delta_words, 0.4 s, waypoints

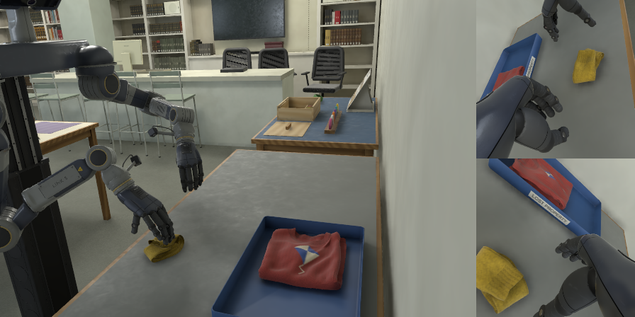R -256 499 880, 0 100 -1, 93 0 -36, 96, tips 15 -10 124, 21 104 125, 4 105 126, -13 105 122, -28 102 104. L -193 468 1119, 0 100 -1, -22 1 98, 24, tips 15 -27 125, 21 -66 126, 4 -66 125, -13 -67 122, -28 -69 109. Base. Camera 599, -2 32 95, 100 5 0

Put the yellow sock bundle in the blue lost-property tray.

R right 10 down 14 away 54 cw 11t500500500i500500500m500500500r500499500l500501499 L right 18 up 9 away 53 ccw 9 close 1t500501500i500499499m500500500r500500500l500501500 B500500500
